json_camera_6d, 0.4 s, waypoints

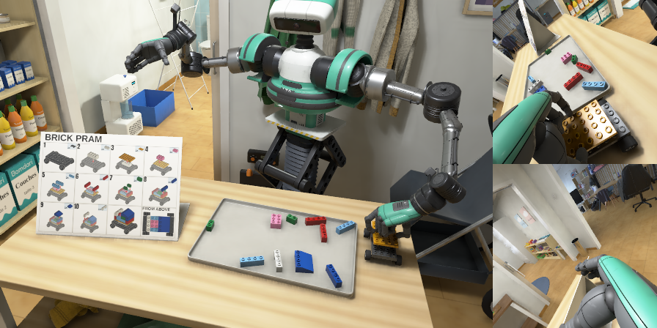R -305 -312 1164, 6 75 -65, -100 4 -4, 96, tips 15 -12 123, 21 106 124, 4 106 125, -13 107 122, -28 104 102. L 384 197 1046, -1 84 55, 97 14 -20, 35, tips 16 -13 112, 16 -81 113, 6 -45 63, -10 -43 56, -22 -42 52. Camera 732, 2 -87 -48
{"right": {"position": [-0.305, -0.312, 1.164], "rotation": [0.005, -0.655, -0.755, -0.998, 0.039, -0.041], "gripper": 0.096, "thumb": [0.015, -0.012, 0.123], "index": [0.021, 0.106, 0.124], "middle": [0.004, 0.106, 0.125], "ring": [-0.013, 0.107, 0.122], "little": [-0.028, 0.104, 0.102]}, "left": {"position": [0.384, 0.197, 1.046], "rotation": [0.250, -0.528, 0.812, 0.968, 0.144, -0.204], "gripper": 0.035, "thumb": [0.016, -0.013, 0.112], "index": [0.016, -0.081, 0.113], "middle": [0.006, -0.045, 0.063], "ring": [-0.010, -0.043, 0.056], "little": [-0.022, -0.042, 0.052]}}

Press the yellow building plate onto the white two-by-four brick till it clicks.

{"right": {"position": [-0.305, -0.312, 1.164], "rotation": [0.004, -0.655, -0.756, -0.999, 0.038, -0.039], "gripper": 0.096, "thumb": [0.015, -0.012, 0.123], "index": [0.021, 0.106, 0.124], "middle": [0.004, 0.106, 0.125], "ring": [-0.013, 0.107, 0.122], "little": [-0.028, 0.104, 0.102]}, "left": {"position": [0.384, 0.211, 1.056], "rotation": [0.251, -0.531, 0.809, 0.968, 0.142, -0.207], "gripper": 0.020, "thumb": [0.017, -0.037, 0.106], "index": [0.019, -0.059, 0.106], "middle": [0.006, -0.045, 0.063], "ring": [-0.010, -0.043, 0.056], "little": [-0.022, -0.042, 0.051]}}
